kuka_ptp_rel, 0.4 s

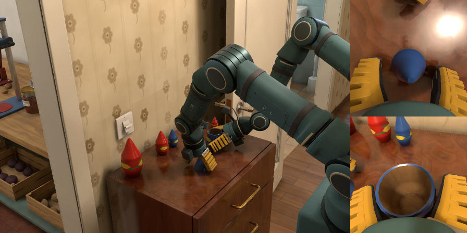R joints 15 58 2 108 142 41 -13, 642 -139 30, 77 44 -47, 50 -87 0, 76. L joints -12 63 -5 86 4 32 97, 600 -1 20, 0 -29 -96, -100 0 0, 65. Torso joints 168. Camera -91 970 800, 56 -69 -45, -79 -61 -4

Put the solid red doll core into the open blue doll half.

R: PTP_REL {A1 -1.83, A2 -10.42, A3 0.40, A4 7.36, A5 4.31, A6 -5.85, A7 0.60}
R: GRIP(74.9)
L: PTP_REL {A1 0.59, A2 -7.24, A3 1.44, A4 2.35, A5 0.82, A6 4.40, A7 -0.84}
L: GRIP(64.2)
